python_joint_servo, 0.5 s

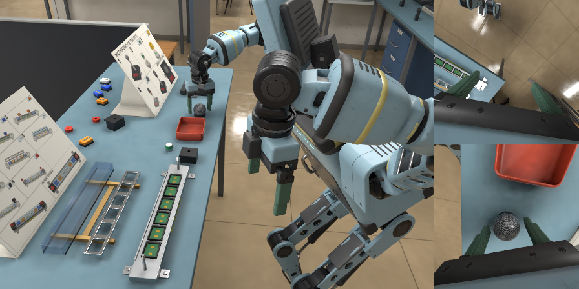R joints 57 113 -32 120 -75 74 -75, 351 -506 889, 1 -1 -100, 100 5 1, 72. L joints 16 136 41 90 -45 103 -151, 440 345 1174, 0 0 -100, 0 100 0, 110. Torso joints 325. Base. Camera 679 820 1604, -25 -80 -55, -96 28 1
right.servo_j([0.987, 1.965, -0.560, 2.097, -1.317, 1.291, -1.316])
right.gripper.move(0.072)
left.servo_j([0.277, 2.372, 0.718, 1.571, -0.787, 1.794, -2.634])
left.gripper.move(0.110)
torso.move(0.325)
base.move(0.000, 0.000, 0.000)

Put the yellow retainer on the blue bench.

right.servo_j([1.061, 2.032, -0.502, 1.970, -1.193, 1.437, -1.516])
